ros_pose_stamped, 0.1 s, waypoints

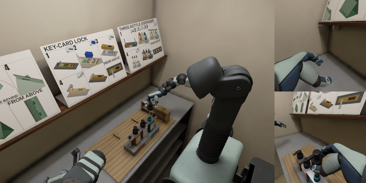R 452 -238 236, -26 67 -69, 93 37 0, 26, tips 14 19 104, 20 57 105, 5 58 105, -9 36 46. L 495 341 227, 75 -17 -64, -21 -98 1, 47, tips 12 -9 104, 20 -69 105, 6 -69 105, -8 -34 55. Base. Camera 19 384 866, 54 -63 -56, -76 -65 -1
right_pose: {position: {x: 0.4523, y: -0.2380, z: 0.2361}, orientation: {x: -0.516, y: -0.761, z: -0.223, w: 0.324}}
right_gripper: {position: 0.0258}
right_thumb: {thumb_x: 0.0143, thumb_y: 0.0189, thumb_z: 0.1043}
right_index: {index_x: 0.0202, index_y: 0.0568, index_z: 0.1052}
right_middle: {middle_x: 0.0051, middle_y: 0.0578, middle_z: 0.1046}
right_ring: {ring_x: -0.0090, ring_y: 0.0365, ring_z: 0.0463}
left_pose: {position: {x: 0.4949, y: 0.3408, z: 0.2266}, orientation: {x: 0.900, y: -0.093, z: 0.422, w: 0.049}}
left_gripper: {position: 0.0468}
left_thumb: {thumb_x: 0.0122, thumb_y: -0.0092, thumb_z: 0.1043}
left_index: {index_x: 0.0196, index_y: -0.0687, index_z: 0.1054}
left_middle: {middle_x: 0.0057, middle_y: -0.0686, middle_z: 0.1053}
left_ring: {ring_x: -0.0083, ring_y: -0.0340, ring_z: 0.0555}
base: {forward: 0.0000, left: 0.0000, turn_left: 0.000}

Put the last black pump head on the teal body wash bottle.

right_pose: {position: {x: 0.4529, y: -0.2382, z: 0.2181}, orientation: {x: -0.508, y: -0.766, z: -0.213, w: 0.332}}
right_gripper: {position: 0.0113}
right_thumb: {thumb_x: 0.0160, thumb_y: 0.0390, thumb_z: 0.0982}
right_index: {index_x: 0.0188, index_y: 0.0464, index_z: 0.1022}
right_middle: {middle_x: 0.0048, middle_y: 0.0500, middle_z: 0.1021}
right_ring: {ring_x: -0.0090, ring_y: 0.0355, ring_z: 0.0472}
left_pose: {position: {x: 0.4951, y: 0.3417, z: 0.2262}, orientation: {x: 0.901, y: -0.092, z: 0.421, w: 0.051}}
left_gripper: {position: 0.0473}
left_thumb: {thumb_x: 0.0122, thumb_y: -0.0093, thumb_z: 0.1044}
left_index: {index_x: 0.0206, index_y: -0.0689, index_z: 0.1053}
left_ring: {ring_x: -0.0083, ring_y: -0.0340, ring_z: 0.0549}
base: {forward: -0.0001, left: -0.0001, turn_left: 0.000}
